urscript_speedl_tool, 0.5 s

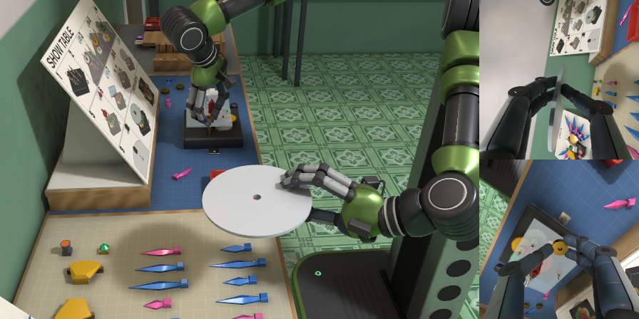R -60 545 997, -1 100 0, -69 -1 -73, 14, tips 0 -17 144, 12 14 146, -12 15 146. L 89 448 602, -91 -17 37, -16 98 7, 0, tips 0 9 144, 12 -7 146, -12 -6 145. Base. Camera 625, 1 56 83, 100 -2 0

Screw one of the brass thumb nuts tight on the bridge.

speedl(in_tool([-0.002, 0.000, -0.003, -0.01, -0.01, -0.25]), a=5) # right
rq_move(219) # right
set_thumb([0.000, -0.045, 0.019]) # right
set_index([0.000, 0.036, 0.013]) # right
set_middle([0.000, 0.034, 0.013]) # right
speedl(in_tool([0.000, 0.000, 0.000, 0.00, 0.00, 0.00]), a=5) # left
rq_move(255) # left
set_thumb([0.000, 0.000, 0.000]) # left
set_index([0.000, 0.000, 0.000]) # left
set_middle([0.000, 0.000, 0.000]) # left
set_base([0.000, 0.000, 0.000])
